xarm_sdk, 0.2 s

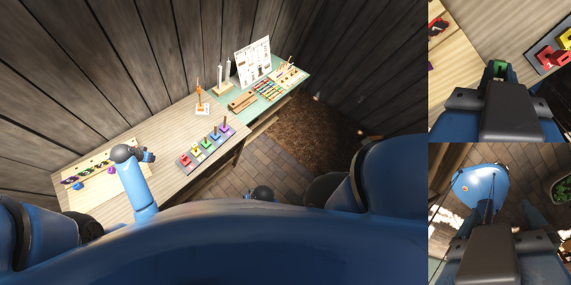R 150 -205 856, 1 0 -100, 0 -100 0, 94. L 429 286 945, 31 -8 -95, -28 -96 -1, 25. Base. Camera 94 -9 1649, 47 -7 -88, -14 -99 0
right.set_servo_cartesian([149.6, -204.5, 855.7, -180.0, -0.3, -0.1])
right.set_gripper_position(850)
left.set_servo_cartesian([428.8, 285.7, 944.8, -179.3, -18.6, -16.3])
left.set_gripper_position(229)
base.move(0.0, 0.0, 0.0)

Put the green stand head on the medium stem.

right.set_servo_cartesian([149.8, -204.5, 855.7, -179.9, -0.3, -0.1])
left.set_servo_cartesian([445.6, 235.4, 957.2, -179.8, -18.9, -22.5])
left.set_gripper_position(132)
base.move(0.1, 0.0, 0.0)
